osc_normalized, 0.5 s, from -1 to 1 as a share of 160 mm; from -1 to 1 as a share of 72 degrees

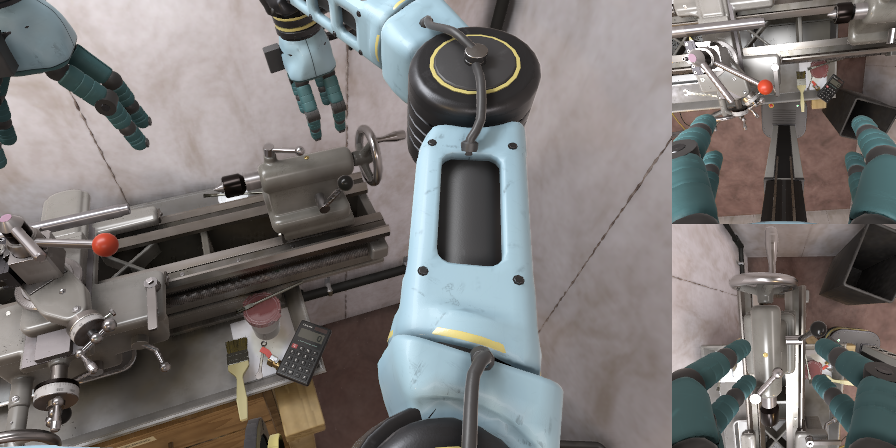R 607 -275 1230, 1 -17 -99, -100 -10 1, 54, tips 19 -36 131, 19 34 131, -19 34 131, -19 -34 131. L 456 3 1350, 0 0 -100, 0 -100 0, 112, tips 19 66 131, 19 -66 131, -19 -66 131, -19 66 131. Camera 48 -187 1623, 65 -12 -75, -20 -98 -1

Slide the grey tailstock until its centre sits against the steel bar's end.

[0.112, -0.100, -0.536, 0.000, 0.000, 0.000, -0.22, 0.000, 0.000, 0.000, 0.000, 0.000, 0.000, 0.000, 0.000, 0.000, 0.000, 0.000, 0.000, -0.001, 0.003, 0.001, 0.000, 0.000, 0.000, -1.00, 0.000, 0.000, 0.000, 0.000, 0.000, 0.000, 0.000, 0.000, 0.000, 0.000, 0.000, 0.000]
